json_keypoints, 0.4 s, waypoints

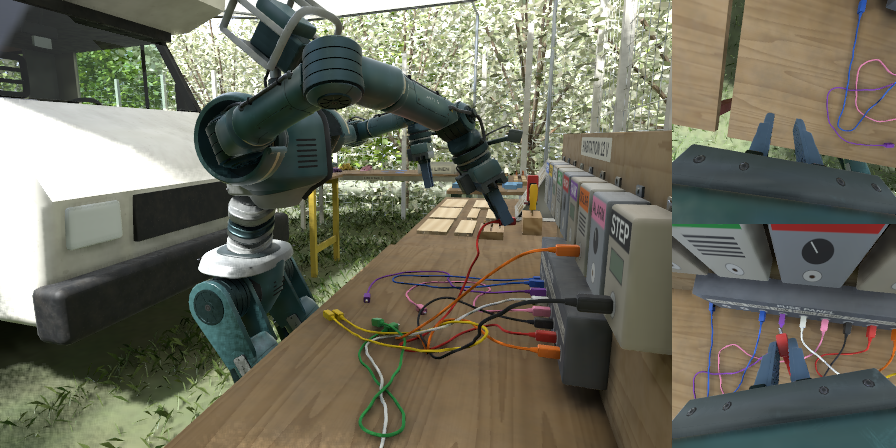R 550 -85 213, 46 17 -87, 34 -94 -1, 14. L 338 373 232, 20 0 -98, -1 -100 0, 28. Base. Camera 540 -1019 368, -33 93 -18, 94 34 -2
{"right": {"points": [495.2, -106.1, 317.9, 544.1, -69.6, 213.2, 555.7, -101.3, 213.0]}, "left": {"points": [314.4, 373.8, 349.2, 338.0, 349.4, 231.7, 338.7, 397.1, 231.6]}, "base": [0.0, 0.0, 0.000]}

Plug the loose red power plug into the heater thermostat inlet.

{"right": {"points": [520.6, -95.9, 322.3, 580.6, -84.4, 218.5, 580.8, -104.4, 218.4]}, "left": {"points": [313.1, 374.1, 348.6, 338.3, 349.5, 231.5, 339.0, 397.2, 231.3]}, "base": [0.0, 0.3, 0.000]}
